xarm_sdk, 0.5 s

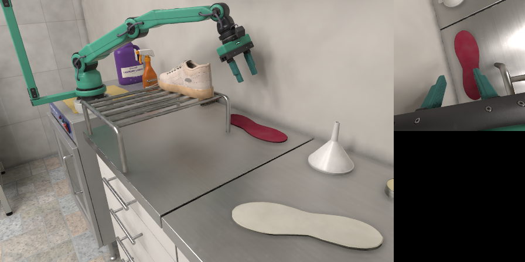R 662 342 194, 39 20 -90, -5 -97 -23, 53. Camera 1320 -330 426, -75 52 -42, 59 81 -5
arm.set_servo_cartesian([662.0, 342.5, 193.7, -165.4, -21.4, -8.2])
arm.set_gripper_position(408)

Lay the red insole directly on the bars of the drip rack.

arm.set_servo_cartesian([661.9, 342.7, 193.8, -165.3, -21.4, -8.2])
arm.set_gripper_position(338)
